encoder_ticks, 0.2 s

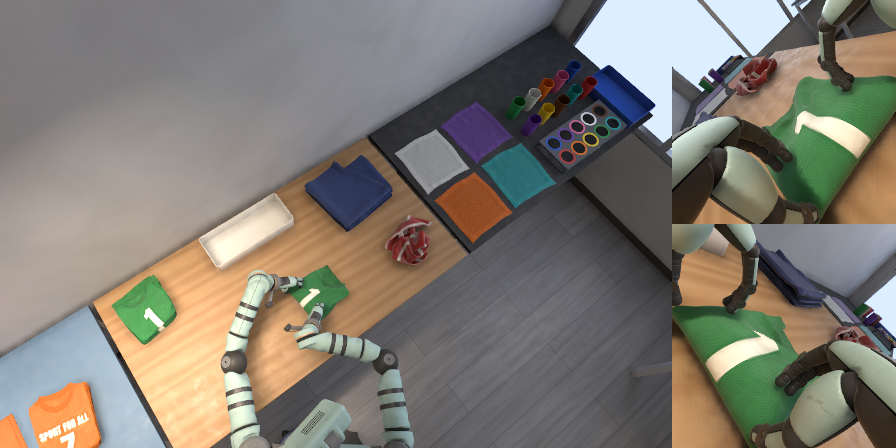R joints 107 22 -65 82 86 -130 149, 639 54 837, 17 5 -98, 88 -45 13, 40, tips 13 14 105, 17 66 105, 4 67 105. L joints 94 42 -39 47 124 -90 -16, 734 140 838, -5 -16 -99, -45 89 -13, 43, tips 13 -11 104, 18 -67 105, 3 -67 105. Torso joints 80. Base. Camera 236 63 2662, 39 -4 -92, 2 -100 5
3263,2293,1308,2983,3023,569,3745,40,13,14,105,17,66,105,4,67,105,3123,2525,1608,2585,3463,1022,1866,43,13,-11,104,18,-67,105,3,-67,105,80,0,0,2048

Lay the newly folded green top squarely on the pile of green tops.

3252,2293,1303,2985,3008,580,3743,45,13,10,105,17,68,105,4,68,105,3115,2520,1610,2583,3455,1033,1856,44,13,-11,104,18,-68,105,3,-66,105,80,0,0,2048
